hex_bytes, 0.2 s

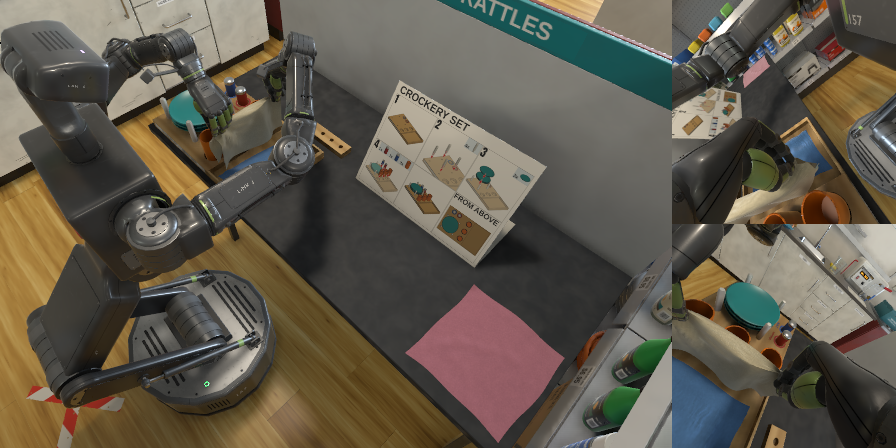R -174 790 988, -1 100 -1, -69 0 72, 0, tips 13 45 124, 21 50 126, 4 57 124, -13 48 122, -27 50 110. L -324 789 851, 0 100 0, -69 0 72, 0, tips 16 -40 123, 21 -50 124, 4 -48 126, -13 -47 122, -27 -49 109. Base. Camera 1753, 0 82 57, 100 0 0

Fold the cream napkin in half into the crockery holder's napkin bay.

7FA8C0828800800800FFF8008008008008008008008008008008008008008008008008BB828800800800FFF800800800800800800800800800800800800800800800800800800
